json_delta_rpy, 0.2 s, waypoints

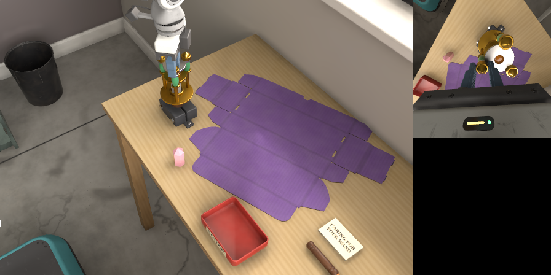R 681 -31 204, 1 0 -100, 72 70 0, 23. Camera 292 -730 926, 36 51 -78, 82 -58 -1

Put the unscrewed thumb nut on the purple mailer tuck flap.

{"arm": {"position": {"x": -0.8, "y": -0.2, "z": 2.7}, "rotation": {"roll": 0.0, "pitch": 0.0, "yaw": 27.5}, "grip": 0.16}}
